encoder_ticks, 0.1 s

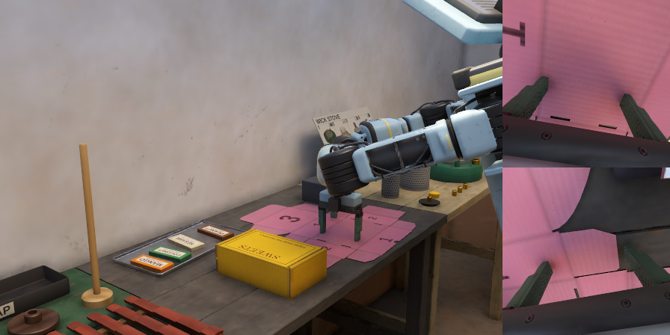R joints 94 21 -93 65 82 -73 45, 580 -144 15, 0 5 -100, 0 -100 -5, 100. L joints 88 16 -90 82 70 -82 -23, 491 45 15, 0 0 -100, -100 1 0, 100. Torso joints 459. Base. Camera -174 1370 572, 58 -78 -24, -81 -59 -2
3113,2288,985,2785,2982,1212,2558,100,3052,2230,1029,2983,2846,1119,1784,100,459,0,0,2048

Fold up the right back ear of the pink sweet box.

3110,2267,988,2767,2979,1212,2560,100,3041,2224,1025,2962,2841,1133,1771,100,458,0,0,2048
